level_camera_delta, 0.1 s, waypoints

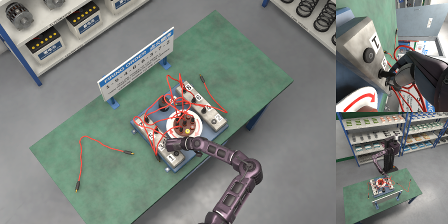R 14 1645 514, -37 71 60, -88 -5 -48, 2, tips 10 31 104, 13 52 106, 5 38 52, -9 36 47, -18 35 43. Base. Camera 1744, 1 93 38, 100 -1 0

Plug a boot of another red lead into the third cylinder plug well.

R501502500500499500498t500501500i500501500m500500501r501499500l500500501 B500500500
